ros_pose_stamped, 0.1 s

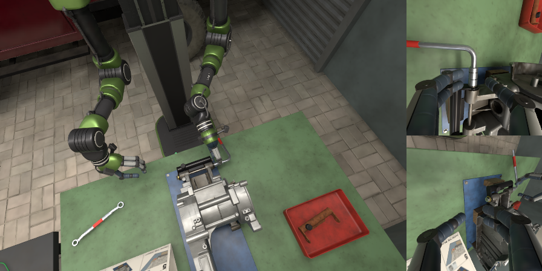R 469 -248 951, 26 57 -78, -12 82 56, 30, tips 0 -24 146, 12 23 146, -12 23 146. L 503 65 900, 48 12 -87, 88 -1 48, 38, tips 0 28 145, 12 -27 147, -12 -27 147. Base. Camera 759 -48 1682, -43 10 -90, 33 94 -5
right_pose: {position: {x: 0.4688, y: -0.2478, z: 0.9514}, orientation: {x: -0.017, y: 0.942, z: 0.302, w: 0.145}}
right_gripper: {position: 0.0300}
right_thumb: {thumb_x: 0.0000, thumb_y: -0.0239, thumb_z: 0.1455}
right_index: {index_x: 0.0115, index_y: 0.0232, index_z: 0.1462}
right_middle: {middle_x: -0.0115, middle_y: 0.0233, middle_z: 0.1461}
left_pose: {position: {x: 0.5026, y: 0.0648, z: 0.8999}, orientation: {x: 0.678, y: 0.690, z: 0.216, w: 0.133}}
left_gripper: {position: 0.0382}
left_thumb: {thumb_x: 0.0000, thumb_y: 0.0284, thumb_z: 0.1451}
left_index: {index_x: 0.0115, index_y: -0.0268, index_z: 0.1467}
left_middle: {middle_x: -0.0115, middle_y: -0.0270, middle_z: 0.1465}
base: {forward: 0.0000, left: 0.0000, turn_left: 0.000}

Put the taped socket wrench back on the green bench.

right_pose: {position: {x: 0.4691, y: -0.2478, z: 0.9513}, orientation: {x: -0.017, y: 0.942, z: 0.302, w: 0.145}}
right_gripper: {position: 0.0301}
right_index: {index_x: 0.0115, index_y: 0.0233, index_z: 0.1462}
right_middle: {middle_x: -0.0115, middle_y: 0.0234, middle_z: 0.1461}
left_pose: {position: {x: 0.5123, y: 0.0679, z: 0.8813}, orientation: {x: 0.678, y: 0.690, z: 0.216, w: 0.132}}
left_gripper: {position: 0.0383}
left_thumb: {thumb_x: 0.0000, thumb_y: 0.0280, thumb_z: 0.1450}
left_index: {index_x: 0.0115, index_y: -0.0269, index_z: 0.1467}
left_middle: {middle_x: -0.0115, middle_y: -0.0266, middle_z: 0.1464}
base: {forward: 0.0000, left: 0.0001, turn_left: 0.000}
